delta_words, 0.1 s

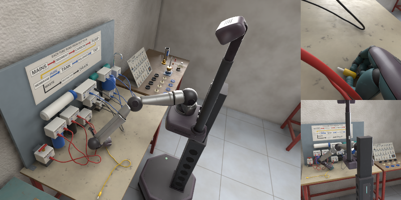R -184 1165 922, -28 88 38, 80 0 61, 3, tips 18 32 106, 18 58 108, 6 43 75, -10 40 66, -21 39 59. Base. Camera 1161, 9 62 78, 99 -14 0

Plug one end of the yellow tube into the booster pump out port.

R down 2 ccw 1 close 3t501518489i503483488m500500497r500500498l500500498 B500500500
